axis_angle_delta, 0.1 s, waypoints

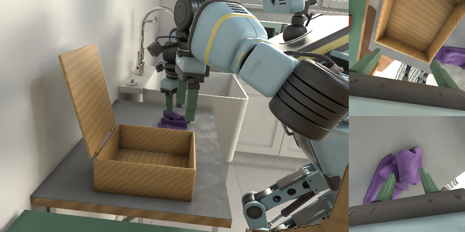R 497 -60 65, -6 -14 -99, -49 -86 15, 52. L 454 303 192, 0 0 -100, 22 -98 0, 109. Base. Camera 449 946 404, 4 -94 -35, -99 -8 9

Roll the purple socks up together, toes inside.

right position: -1.3 -2.6 1.6; rotation: 0.85 -0.48 -0.23 15.4
left position: 0.0 -0.1 0.0
base: 0.0 0.0 0.0
